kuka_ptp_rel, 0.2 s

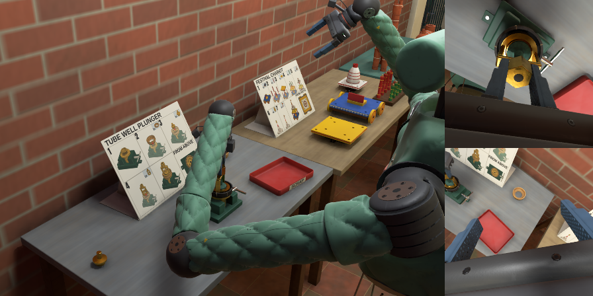R joints 10 74 40 134 -91 95 -5, 515 -507 544, 73 14 -67, 51 -77 39, 110. L joints 61 10 -62 100 63 -115 88, 692 -147 169, 0 0 -100, 19 -98 0, 29. Torso joints 683. Camera 80 1105 1008, 38 -79 -48, -89 -45 2

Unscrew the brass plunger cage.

R: PTP_REL {A1 -0.08, A2 -0.15, A3 0.01, A4 0.05, A5 -0.12, A6 0.03, A7 -0.06}
L: PTP_REL {A1 -0.81, A2 -0.22, A3 0.79, A4 0.23, A5 -1.09, A6 -0.37, A7 23.26}
L: GRIP(0.0)
SET_torso({t1 1.1})
